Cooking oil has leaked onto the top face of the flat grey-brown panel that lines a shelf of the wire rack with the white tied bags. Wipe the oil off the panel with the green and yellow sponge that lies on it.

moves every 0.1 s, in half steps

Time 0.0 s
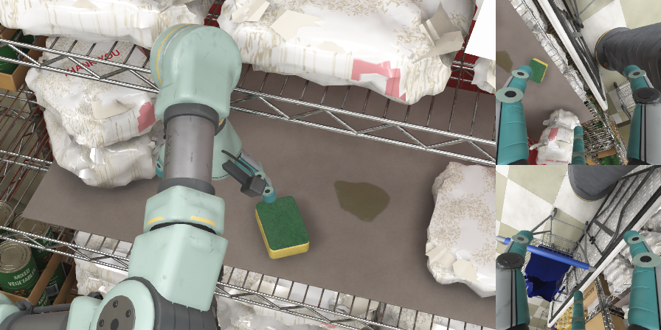C549 R497714309500600500529500596142t500418647i571541647m429541647e454674256 L486704408500600500470500405142t500582647i571459647m429459647e477669343

R496498498 L496498498t500499500i499501500m501500500
L486508504502500496500t500495500i496503500m504503500
L471524511504502491500
L453548527509504485500i498501500m502502500
L441570541515504479500t500490503i487507504m513507504
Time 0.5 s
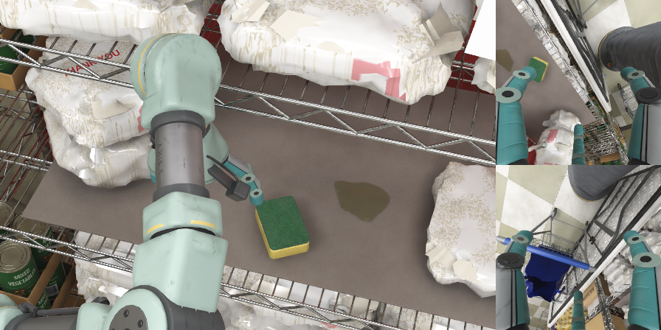C549 R497714308500600500529500596142t500418647i571541647m429541647e454674256 L482708410505600502469504405138t500577647i567462647m433462647e479672343

L440586556524504478500t500499500i499500500m501500500
L449594567533502477500t500492502i488507503m512507503
L474590572540502480500t500504498i504497498m496497498
L500582575543500483500t500495501i492504501m508504501
L529572574544498484500t500505498i507496497m493496497
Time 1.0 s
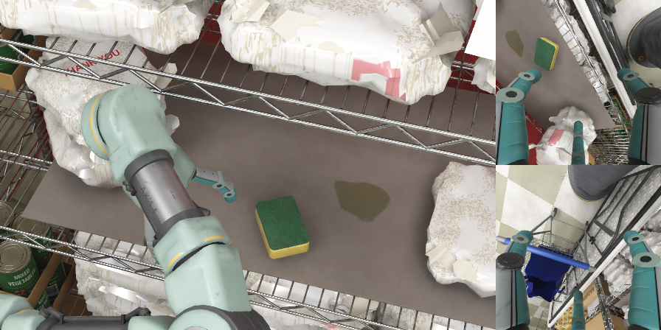C549 R497714309500600499529500596142t500418647i571541647m429541647e454674256 L477727425521594526470531410123t500572648i559466649m441466649e491689349

L552566573542496481500
L575562569535496476500i507496498m493496498
L589558565524498471500e523582502
L593556555511500465500
L591552547500504458500
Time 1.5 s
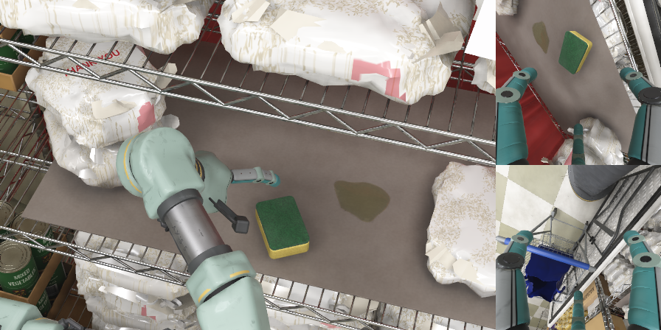C549 R497714308500600500530500596142t500418647i571541647m429541647e454674256 L494740439536583543480552417136t500576646i566462647m434462647e497706351

L580546538489508455500
L569536528483510454500
L556526522478512457500
L547518515476514458500
L535510511477514463500
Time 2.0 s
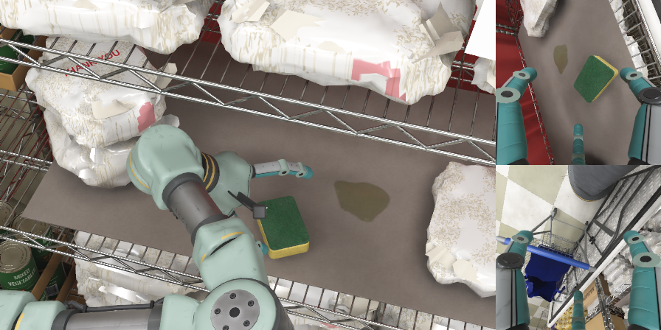C549 R497714308500600500529500596142t500418647i571541647m429541647e454674256 L508747445562573530489546412136t500576646i566462647m434462647e498700361

L524504509480512468500
L513498506484508474500
L507496503488506481500
L503496501493504488500
hold
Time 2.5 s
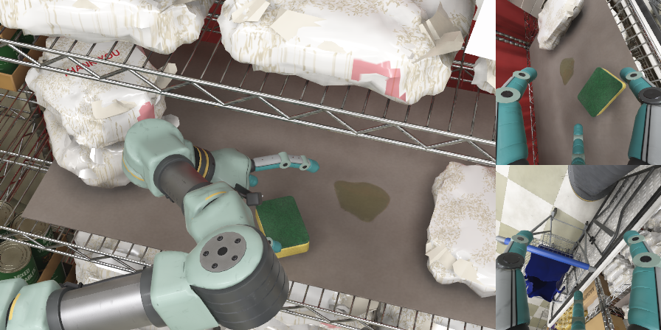C549 R497714308500600500529500596142t500418647i571541647m429541647e454674256 L511747446574565520491539408136t500576646i566462647m434462647e496691373

hold
hold
hold
hold
hold
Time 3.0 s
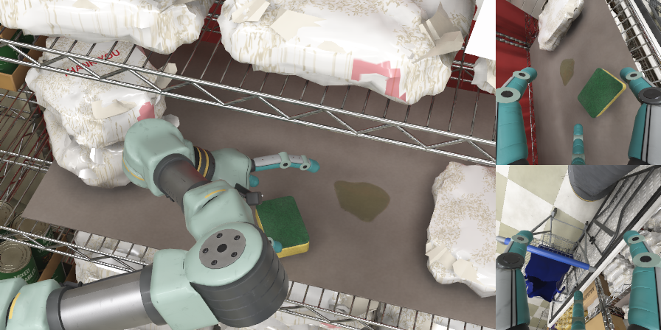C549 R497714308500600500529500596142t500418647i571541647m429541647e454674256 L511747446574564519491538408136t500576646i566462647m434462647e496690373

L494494499
L493492497
hold
hold
hold
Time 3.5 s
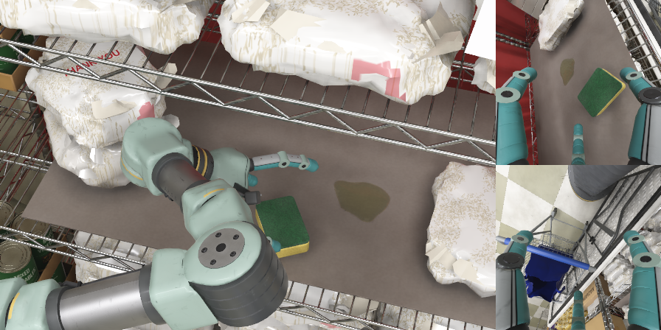C549 R497714308500600500529500596142t500418647i571541647m429541647e454674256 L511747446574564519491538408136t500576646i566462647m434462647e495690373

hold
L512508500
L525520503
L533540503
L531550504
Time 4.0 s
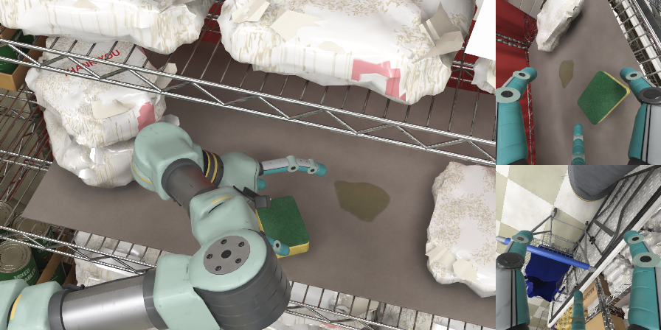C549 R497714308500600500529500596142t500418647i571541647m429541647e454674256 L515751446574565519490538408136t500576646i566462647m434462647e497693373

L521548503
L511538503
L503520501
L499508498
hold
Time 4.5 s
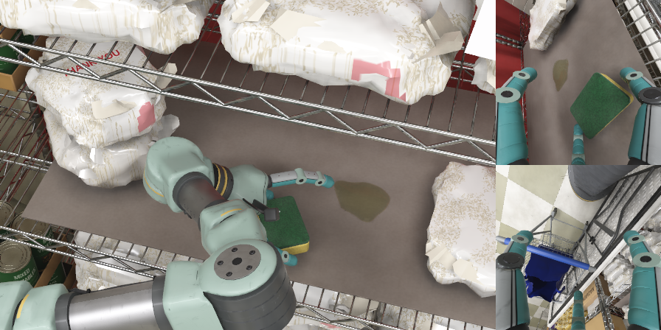C549 R497714308500600500529500596142t500418647i571541647m429541647e454674256 L518757447574564519491538408136t500576646i566462647m434462647e498699373

hold
hold
hold
hold
Lt500489500i493504500m507504500
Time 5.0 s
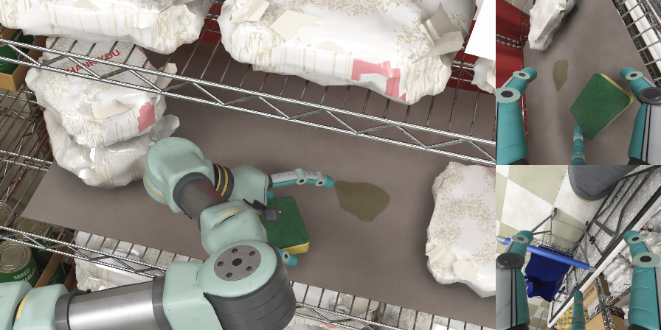C549 R497714308500600500529500596142t500418647i571541647m429541647e454674256 L518757447574564519491538408136t500576646i566462647m434462647e498699373

L494498499t500485500i490506500m510506500
Li490506500m510506500
L493500497i490506500m510506500
Lt500497500i490506500m510506500
L493500497t500497500i491505500m509506500
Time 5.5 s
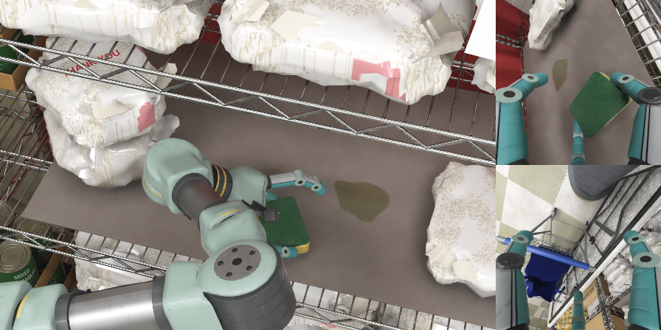C549 R497714308500600500529500596142t500418647i571541647m429541647e454674256 L517758447574564519491538408105t500561646i552470647m448470647e498699373

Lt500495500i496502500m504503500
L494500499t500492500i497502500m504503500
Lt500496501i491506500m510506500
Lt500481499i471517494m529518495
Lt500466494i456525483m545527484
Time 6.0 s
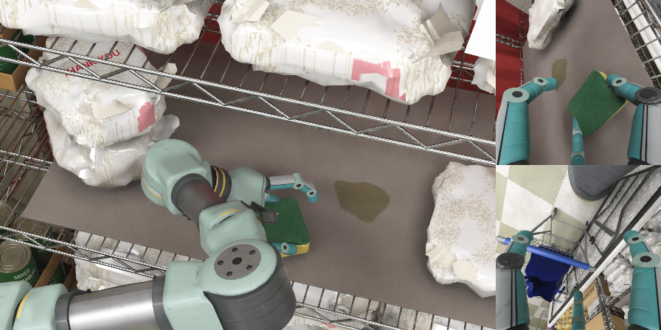C549 R497714308500600500529500596142t500418647i571541647m429541647e454674256 L517758446574564519491538408072t500552647i531482645m463476646e499699374

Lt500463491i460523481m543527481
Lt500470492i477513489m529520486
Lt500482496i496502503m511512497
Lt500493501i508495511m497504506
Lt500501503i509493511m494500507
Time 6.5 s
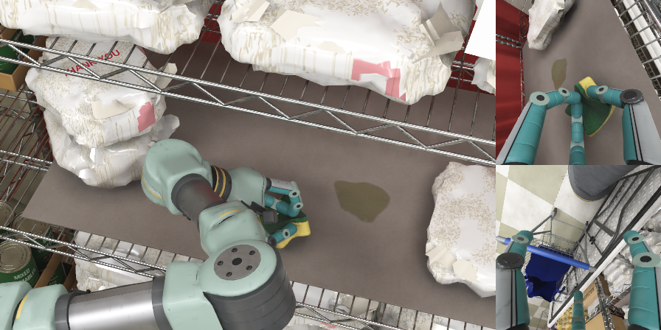C549 R497714308500600500529500596142t500418647i571541647m429541647e454674256 L517758446574565519490538408011t500523642i505498637m492492639e499699374

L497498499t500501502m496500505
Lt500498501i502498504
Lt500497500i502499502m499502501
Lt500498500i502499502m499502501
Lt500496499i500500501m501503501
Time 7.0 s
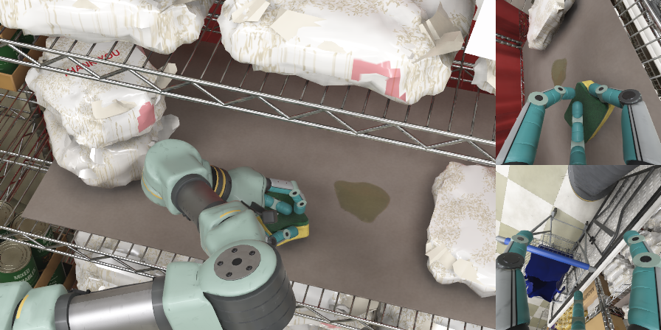C549 R497714308500600500529500596142t500418647i571541647m429541647e454674256 L517758446574565519491538408023t500527646i512493644m486490645e499699374

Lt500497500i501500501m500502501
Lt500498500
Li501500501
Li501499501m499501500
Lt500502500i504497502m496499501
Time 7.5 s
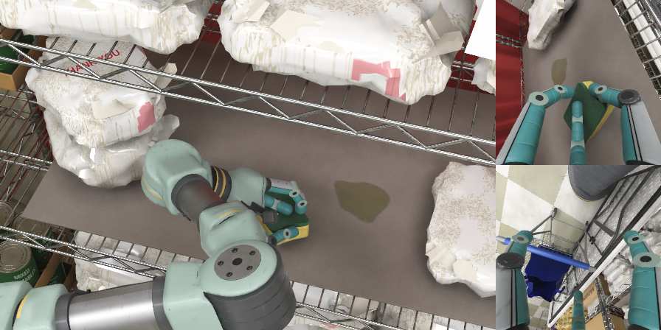C549 R497714308500600500529500596142t500418647i571541647m429541647e454674256 L517758446574564519491538408024t500527647i513492646m485490646e499699374

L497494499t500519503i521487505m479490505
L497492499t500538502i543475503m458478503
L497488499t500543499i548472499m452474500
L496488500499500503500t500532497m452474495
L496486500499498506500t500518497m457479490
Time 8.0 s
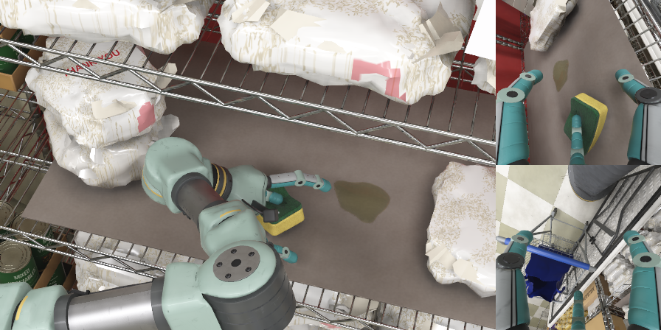C549 R497714308500600500530500596142t500418647i571541647m429541647e454674256 L517756446574565519490539408120t500573647i562464648m450467650e498698373

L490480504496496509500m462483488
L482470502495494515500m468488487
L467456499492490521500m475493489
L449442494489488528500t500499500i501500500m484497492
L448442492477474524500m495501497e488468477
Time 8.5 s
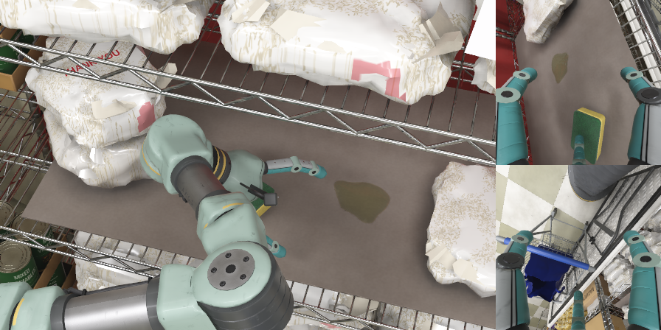C549 R497714309500600499529501596142t500418647i571541647m429541647e454674256 L512750446563575520490533406142t500577647i566462647m414453637e497695370

L463456493454444505500m514507507e483458484
L481478495433414487500m519508509
R497498499 L492492498420394477500m517507508
L497498499415386473500m510504504
L497496499414384471500
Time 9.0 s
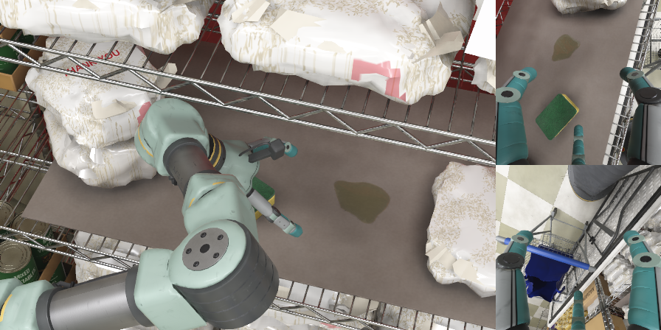C549 R497714309500600500529500596142t500418647i571541647m429541647e454674256 L509746446558579519549484414137t500576647i566462647m433461646e492684369

L497496499414384471500
L496494498416384470500
R495498496 L496496498415384473500e468450508
L496496498415384473500
L496498498427402477500
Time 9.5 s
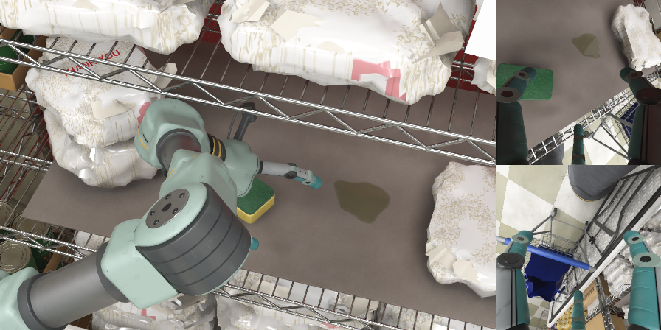C549 R497714308500600500529500596142t500418647i571541647m429541647e454674256 L508746446558579519581441498137t500576647i566462647m434462646e485671371

L496496498453436485500
L496496498479470492500
hold
hold
hold
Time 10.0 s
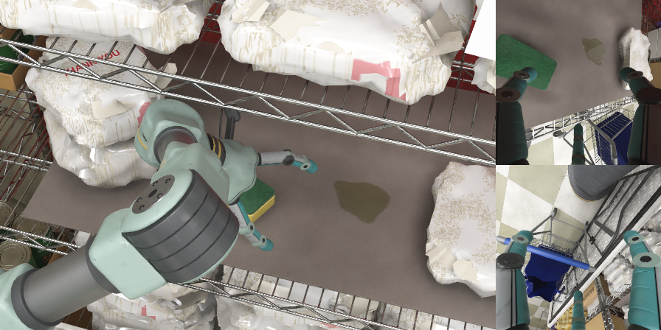C549 R497714309500600500529500596142t500418647i571541647m429541647e454674256 L509746445558579520575438523137t500576647i566462647m434462646e482667372

L493498511502490496500
L485498526505480492500
L479498541507468489500
L474498549508462486500
L474498554508458486500
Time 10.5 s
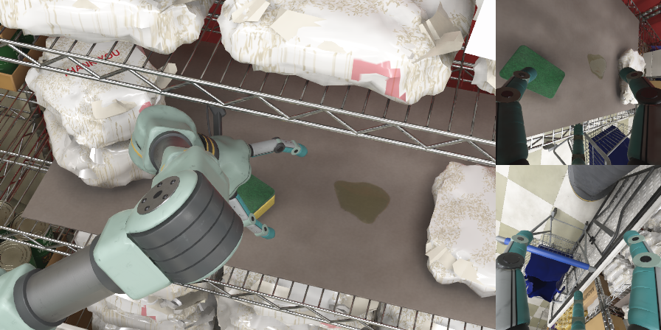C549 R497714309500600500529500596142t500418647i571541647m429541647e454674256 L506746452559574532566433533137t500576647i566462647m434462646e483668373

L473500555509458485500
L475504555509458485500
L474512554509458485500
L478532549508464486500e536554513
L480552540507470489500
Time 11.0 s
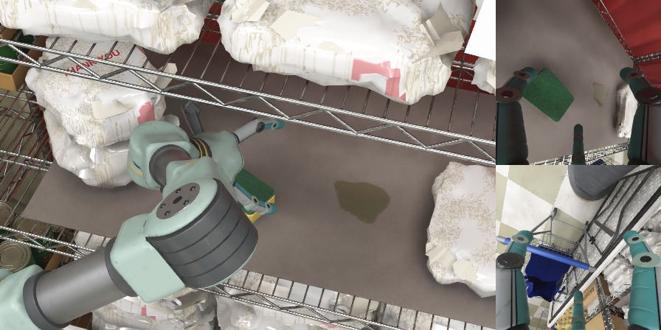C549 R497714308500600500529500596142t500418647i571541647m429541647e454674256 L501749464554566552548425546137t500576647i566462647m434462646e487674375

L485558526
L491550512
L495530503
hold
hold
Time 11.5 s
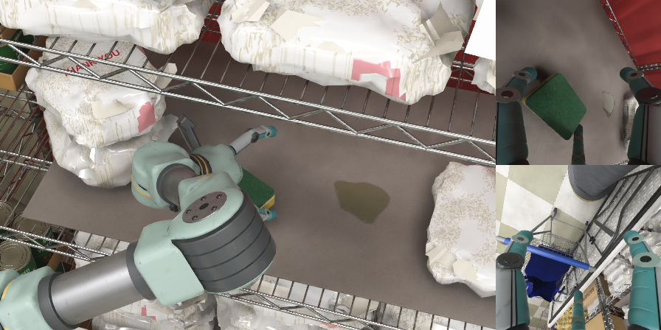C549 R497714309500600500529500596142t500418647i571541647m429541647e454674256 L500758467552564556544423547137t500576647i566462647m434462646e492682379

L496496498
hold
hold
Lt500493500i493504500m508505500
L496498498t500489500i490506500m511506500
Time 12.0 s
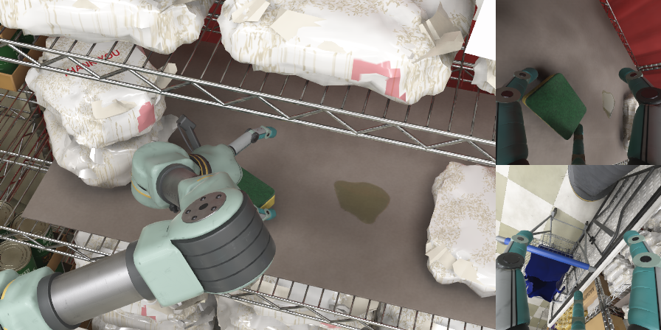C549 R497714309500600500529500596142t500418647i571541647m429541647e454674256 L500758467552564556544423547129t500573647i563464647m438464647e492682379

L495498496i490506500m511506500
L495500496t500493500i490505500m511506500
L495500496t500495500i490506500m511506500
Lt500495500i490505500m505503500
L493500497t500494499i496502500m505503500
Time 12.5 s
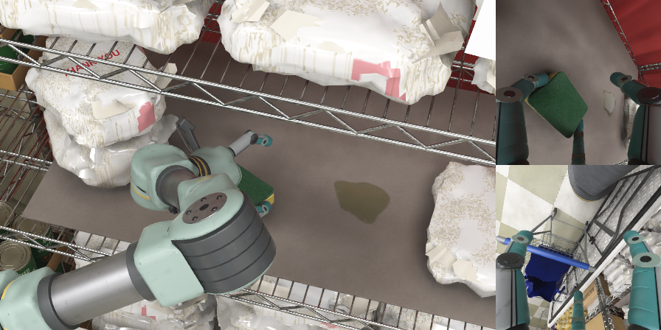C549 R497714308500600500529500596142t500418647i571541647m429541647e454674256 L500758466552564556544423547102t500561647i550472647m449471646e492683379

Lt500493499i495502500m505502500
Lt500497500i498500500m502500500
Lt500494501i485508500m515507500
Lt500500501i497501500m504501500
Lt500498500i496501500m504501500
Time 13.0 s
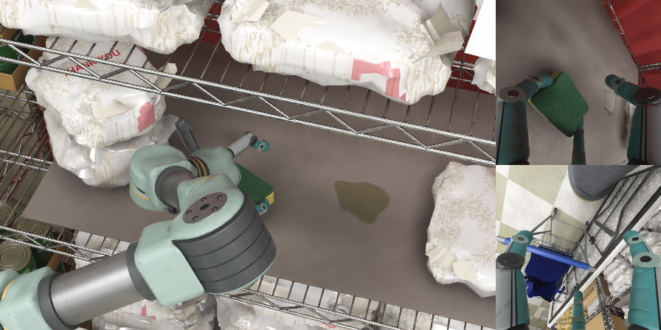C549 R497714309500600500529500596142t500418647i571541647m429541647e454674256 L500758466552564556544423547092t500555647i547475647m453474646e492683379

Lt500499500i500498500m500499500
Lt500490499i482508498m518509498
L502498499t500498500i497500500m503500500
L516502499500508500500
L535504500500518500500t500504500
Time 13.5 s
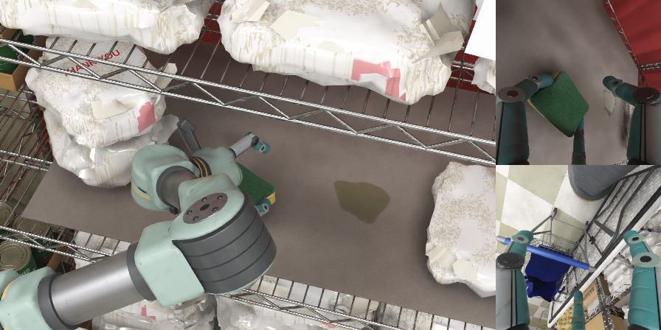C549 R497714309500600500529500596142t500418647i571541647m429541647e454674256 L500758466552564556544423547088t500550647i547475647m454475646e492683379

L557508500500532500500i499498500m501498500
L572510502500540500500i497499500
L584506502500546500500i496499500e503514538
L588504502499546498500i494499500m503499501e503516538
L590500501499546498500m504499501
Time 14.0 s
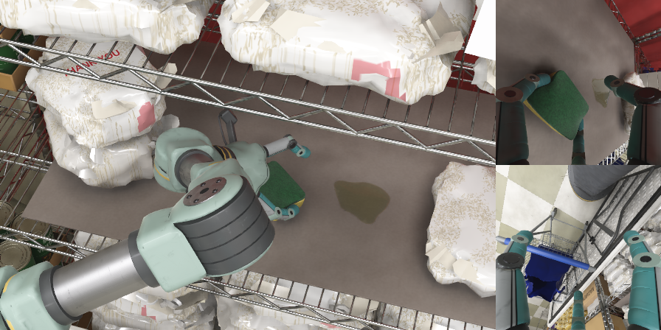C549 R497713309500600500529500596142t500418647i571541647m429541647e454674256 L517760467566565538556424532093t500552647i549473646m452473646e492684386

L591500503499546498500i493500500
L592498504499544498500i493500500m504500500
L595498505501538497500i492501500m504500500
L595498509501526497500i492501501m505501500
L597498513
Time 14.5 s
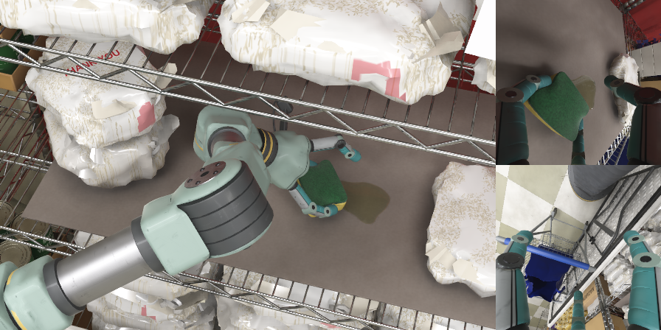C549 R497714309500600500529500596142t500418647i571541647m429541647e454674256 L536760468574564520562423517091t500552647i546473646m453473647e492687394

L599498516
L597498515m505501500
L586498513m506501500
L572498507i494500500
L556498491m506501500
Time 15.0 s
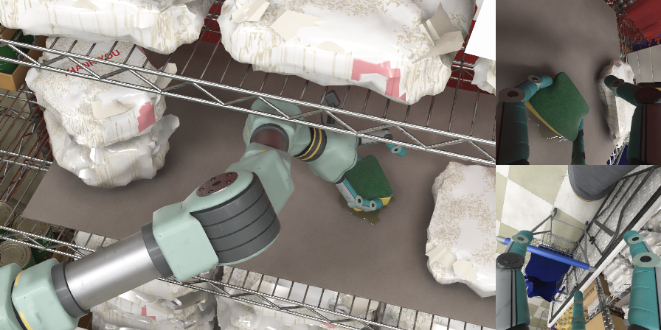C549 R497714308500600500529500596142t500418647i571541647m429541647e454674256 L553760470574564519562423516090t500553647i545474647m453473647e494694396

L541498475
L530498453
L520498441
L504498441500500500500i494500500e511502446
L483498449
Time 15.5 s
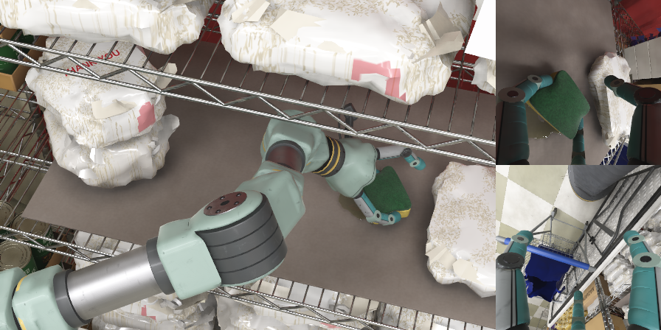C549 R497714308500600500529500596142t500418647i571541647m429541647e454674256 L559760462574564519562423516089t500553647i546474647m455474647e496695389

L454498460
L429498469
L409498471i493499500
L400498472
L398498472m505498500
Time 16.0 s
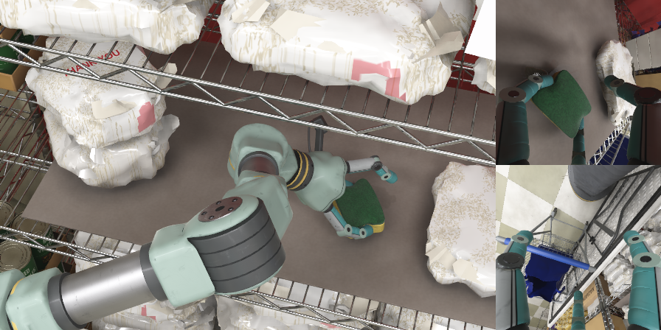C549 R497714309500600499529500596142t500418647i571541647m429541647e454674256 L545760455575564519562423516088t500553647i545475647m455475647e495690383

L397498470i494498500
L398498469
L399498466i494497499e489476490
L399496466m505498500
L405496467i495497499m505497500
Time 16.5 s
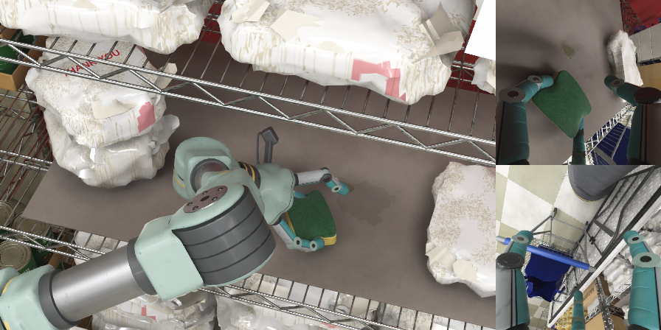C549 R497714309500600500529500596142t500418647i571541647m429541647e454674256 L528760450574564519562423516088t500553647i545475646m455475647e492683381

L419494472i495497500
L441494480
L465494489i495497500
Li495498500
hold
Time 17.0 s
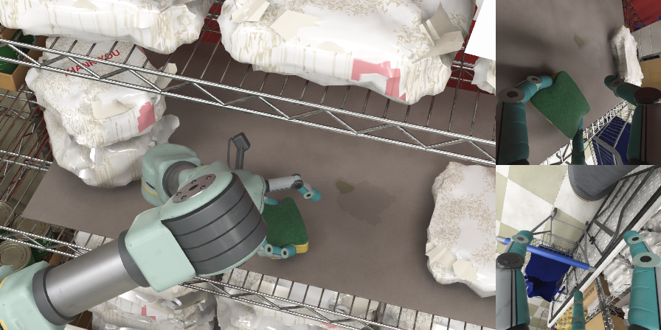C549 R497714309500600500529500596142t500418647i571541647m429541647e454674256 L517760446574564519562423516089t500553647i545473647m455473647e490679382

hold
L505500509
L517502520i495499500m504499500
L536504539
L551504556i496500500m505500500
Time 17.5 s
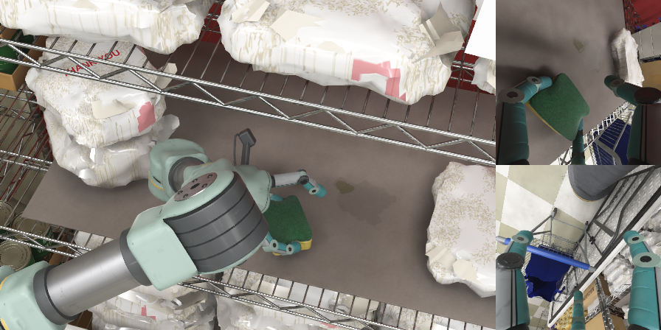C549 R497713308500600500529500596142t500418647i571541647m429541647e454674256 L520760450574564519562424516090t500553647i544472646m453472647e490680384

L563504567m506501500
L568502571i497501500
L570500567m507501500e514542531
L571498562i497501500m507501500
L577498551i497501500m507501500
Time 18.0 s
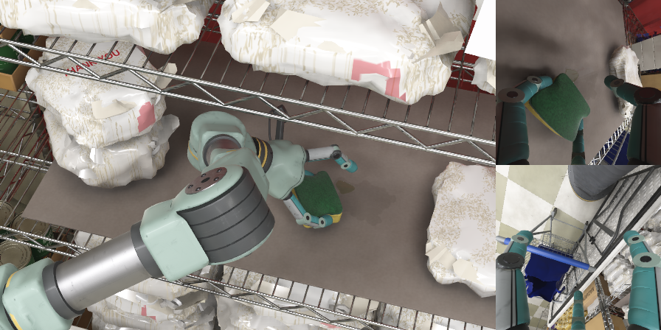C549 R497714309500600500529500596142t500418647i571541647m429541647e454674256 L534761463574565518563424516090t500553647i545473646m453473646e492686391

L583498543m507501500
L588498535i497501500m507501500
L587498533m507501500
L574496532i497500501
L554498530
